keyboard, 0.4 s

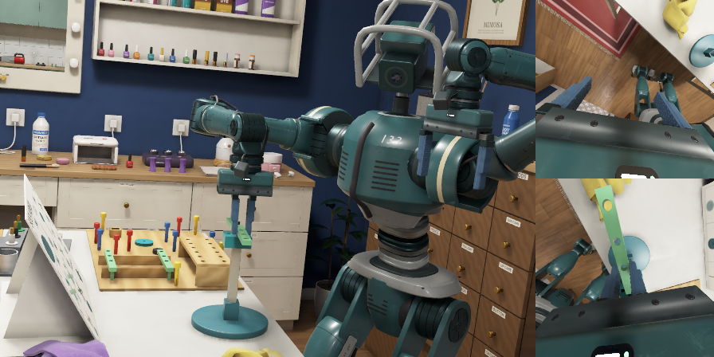R -19 368 1449, 2 100 -5, -99 1 -14, 17. L 342 185 1250, 0 100 0, -64 0 77, 110. Base. Camera 603, 2 17 98, 100 -10 0

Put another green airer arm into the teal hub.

R> f9 x17
